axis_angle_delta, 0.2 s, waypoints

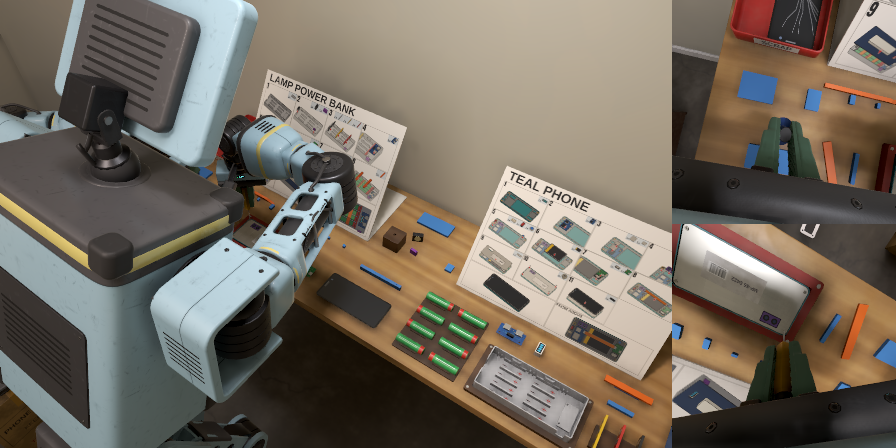R 424 118 88, 0 1 -100, -64 77 1, 13. L 433 318 86, 43 0 -90, 0 -100 0, 10. Base. Camera -218 -632 1075, 54 40 -75, 59 -81 -1

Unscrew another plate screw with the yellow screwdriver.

right position: 0.0 0.0 0.0; rotation: 0.22 -0.31 0.93 0.3; gripper: 0.0
left position: 0.0 0.0 0.0; gripper: 0.0
base: 0.0 0.0 0.0
